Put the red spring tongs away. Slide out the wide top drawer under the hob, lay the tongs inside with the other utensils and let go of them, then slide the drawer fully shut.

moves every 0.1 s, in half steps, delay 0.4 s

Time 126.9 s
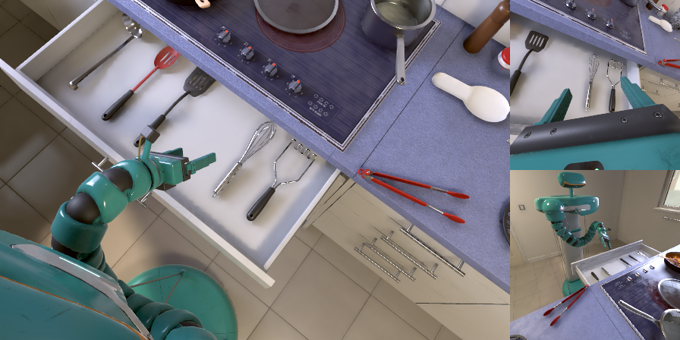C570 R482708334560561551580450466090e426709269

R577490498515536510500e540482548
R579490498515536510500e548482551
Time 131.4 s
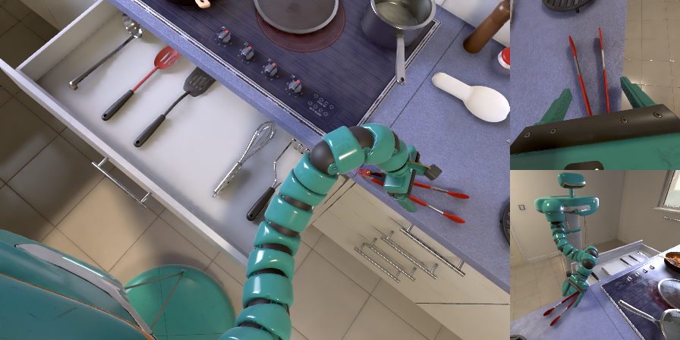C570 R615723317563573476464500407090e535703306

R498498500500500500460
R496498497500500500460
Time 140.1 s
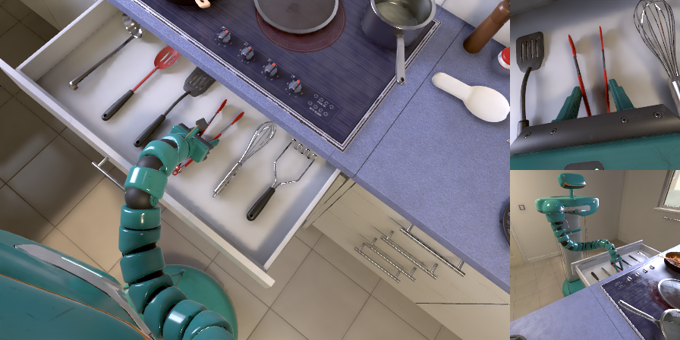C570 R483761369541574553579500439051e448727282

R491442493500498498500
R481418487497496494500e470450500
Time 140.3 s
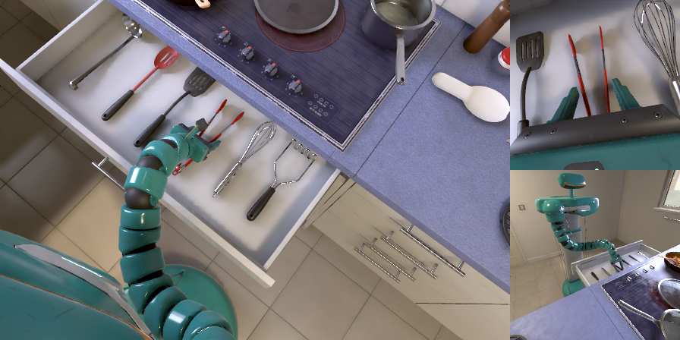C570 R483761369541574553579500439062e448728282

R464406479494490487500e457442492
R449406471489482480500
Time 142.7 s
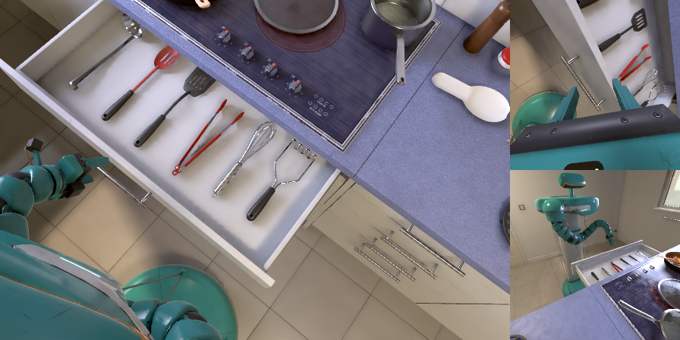C570 R417734331540579546566440546062e411705256

R524554531516492484500
R524540531513496490500
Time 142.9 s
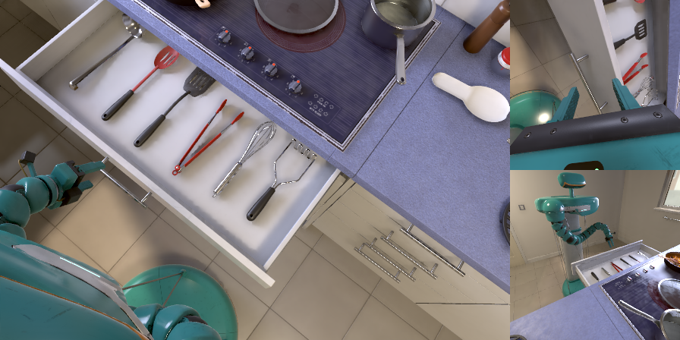C570 R414740331543574552554433550062e410711252

R519524523509500493500
hold
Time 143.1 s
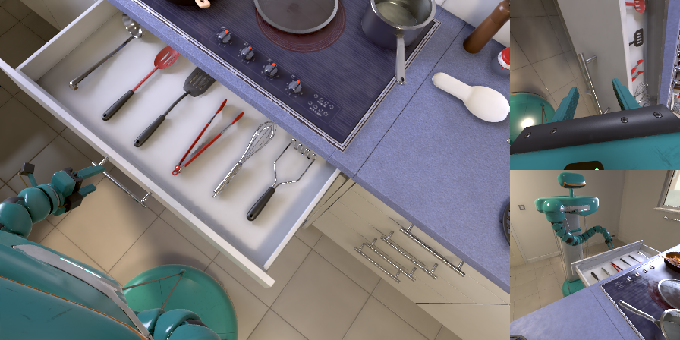C570 R412748331547566558543425550062e411719250

hold
hold
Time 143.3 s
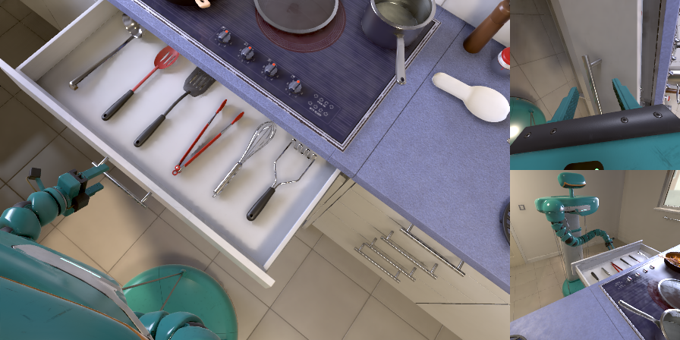C570 R415754335550560563537420547062e413725250

hold
R502500500502500500460
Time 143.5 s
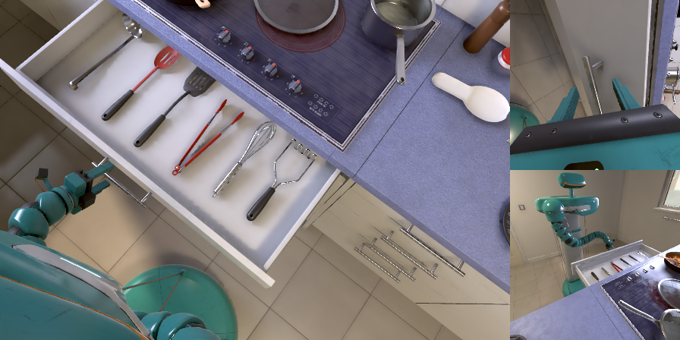C570 R417757337551556565534417545062e415729251

R502500500502500500460
R500500500500500500460
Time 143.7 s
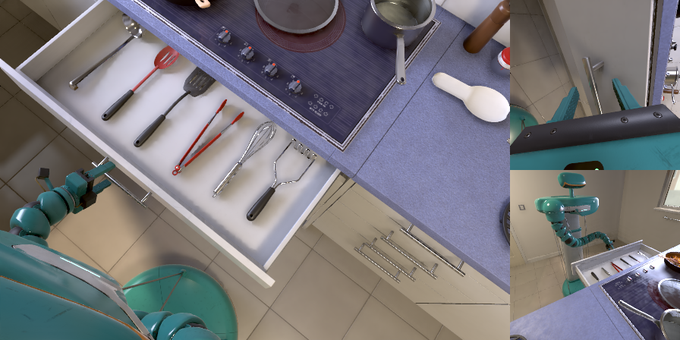C570 R417757338551556565534417544062e415729251

hold
R500500500500500500460
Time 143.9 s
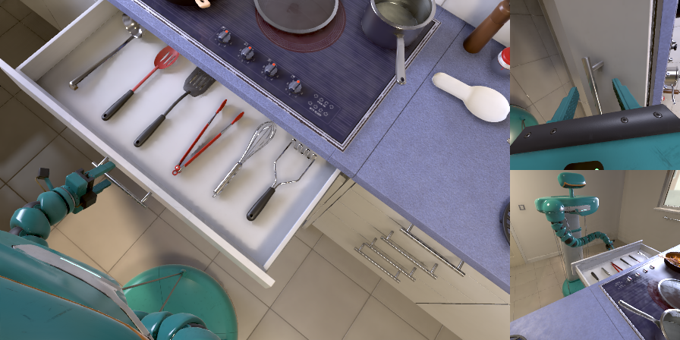C570 R417757338551556565534417544062e415729251

R500500500500500500467
hold
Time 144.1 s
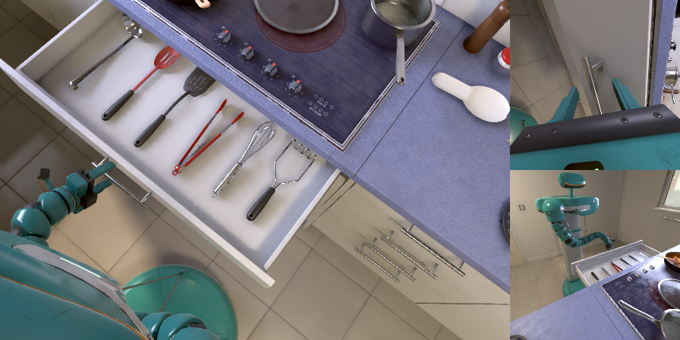C570 R417757338551555566534417544062e415729251

hold
hold
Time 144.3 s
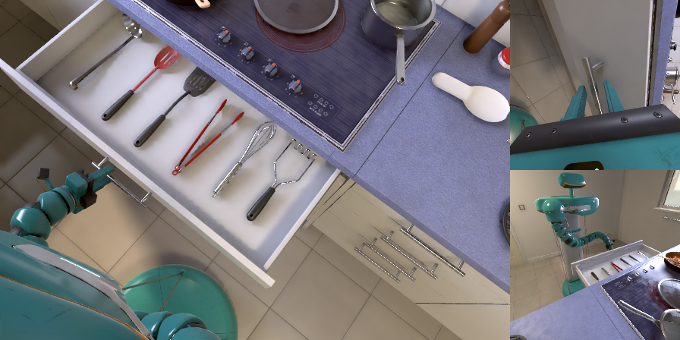C570 R417757338551556565534417544023e415729251

hold
R504498503
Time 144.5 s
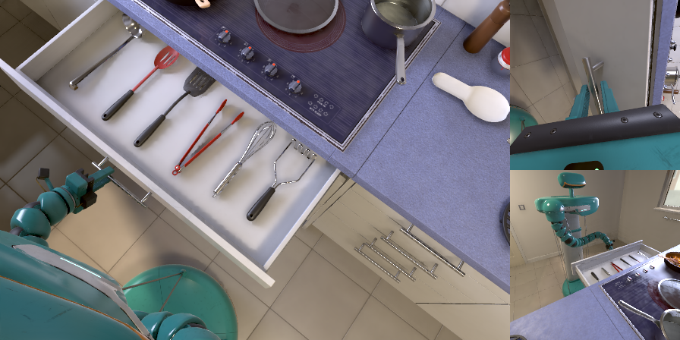C570 R417757338551556565534417544022e415729251

R511498511
R521498525
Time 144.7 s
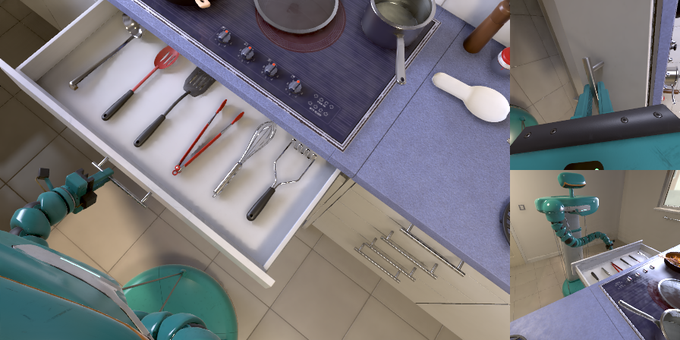C570 R417757338551556565534417544012e415729251

R536498545
R547498559
R555498570
R560498577
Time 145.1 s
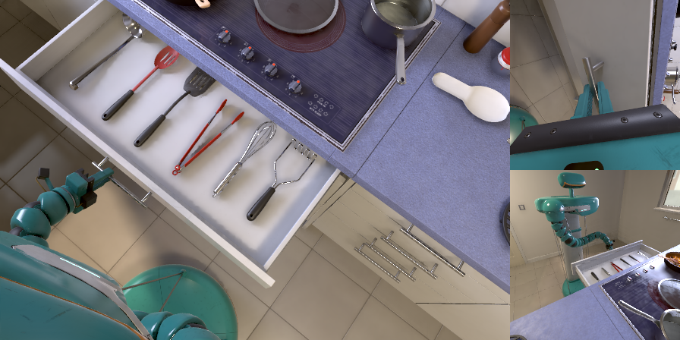C570 R417757338551556565534417544012e415729251

R562498581
R564498581
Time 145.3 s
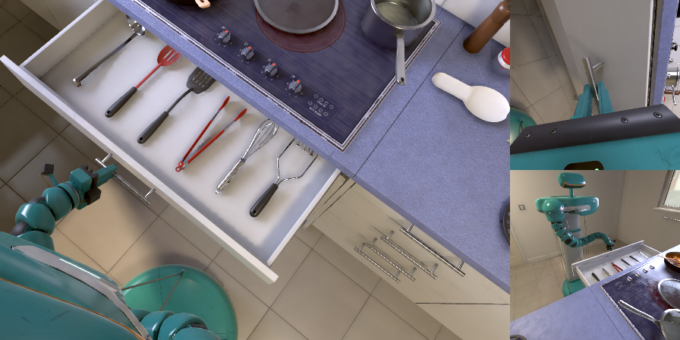C570 R420757342551556565534417544012e416730254

R562498579
R560498579
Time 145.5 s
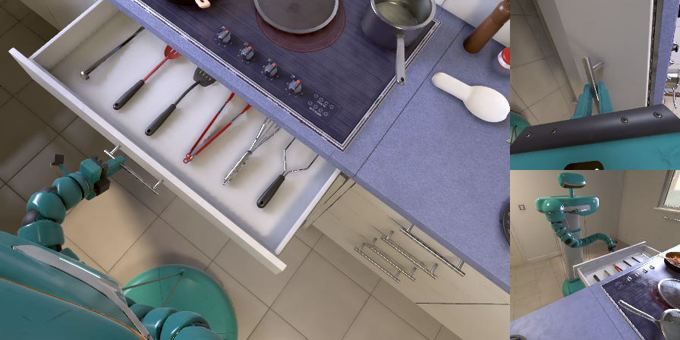C570 R425757349551556565535417544012e419730259

R560498579
R560498579
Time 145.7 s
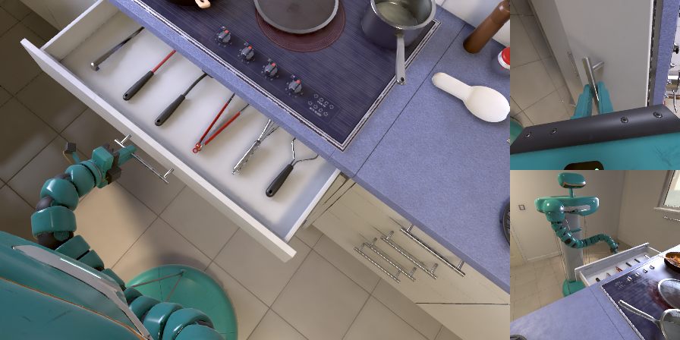C570 R432757357551556565534417544012e423730266

R560498579
R558498578
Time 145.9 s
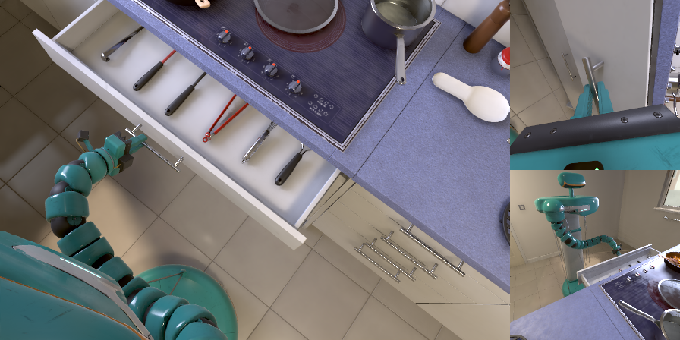C570 R439757365551556565534417544012e427730274

R558498578
R556498578
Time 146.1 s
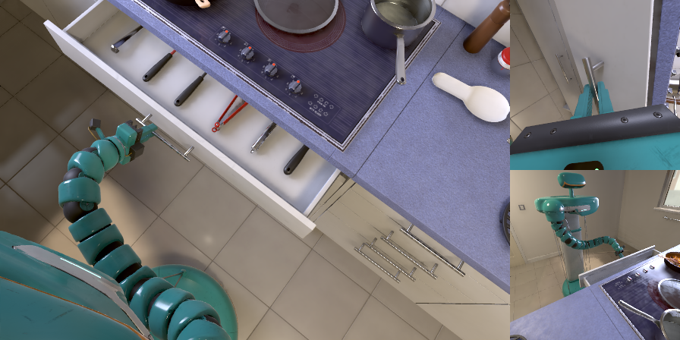C570 R445757374552556565534417544012e432729281

R555498574
R551498571
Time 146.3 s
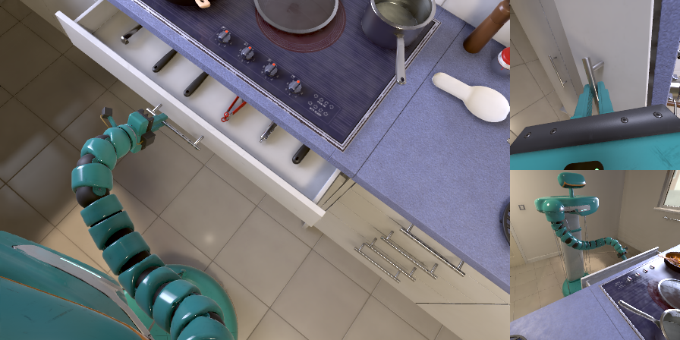C570 R452757382552556565534417544012e437728289

R544498562
R535498553
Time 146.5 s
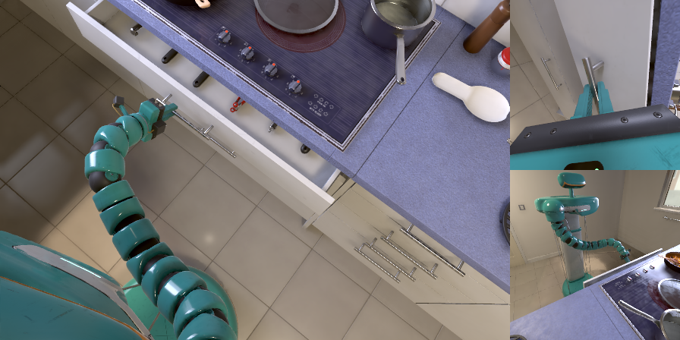C570 R458757391552556565534417544012e442726297

R525498540
R516498528
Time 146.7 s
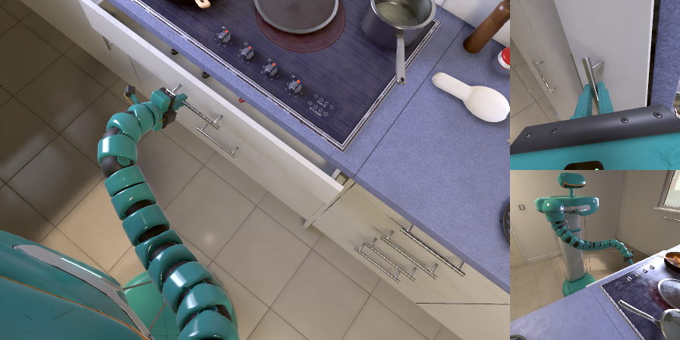C570 R465757399552556565534417544012e448723304

R508498517
R501498508
